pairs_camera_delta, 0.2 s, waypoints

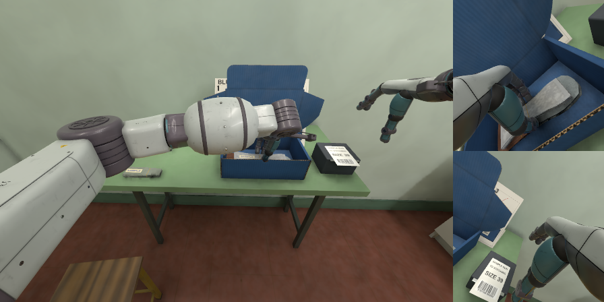R 461 -97 541, 1 61 79, 4 -79 61, 119, tips 21 -14 152, 30 130 154, 6 130 154. L 143 18 693, -18 76 62, -9 62 -78, 40, tips 21 -26 153, 30 -86 155, 6 -86 155. Base. Head 2 37. Camera 1253, 0 -80 -60

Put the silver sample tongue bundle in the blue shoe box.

R: position x=+0 y=+1 z=+0 rotation rx=+0.4 ry=+0.2 rz=-0.2 thumb thumb_x=+0 thumb_y=+0 thumb_z=+0 index index_x=+0 index_y=+0 index_z=+0 middle middle_x=+0 middle_y=+0 middle_z=+0 | L: position x=+0 y=-1 z=-1 grip=+11 thumb thumb_x=+0 thumb_y=+6 thumb_z=+0 index index_x=+0 index_y=-9 index_z=+0 middle middle_x=+0 middle_y=-9 middle_z=+0 | base forward=+0 left=+0 turn_left=+0.0 | head pan=-0.2 tilt=+0.0
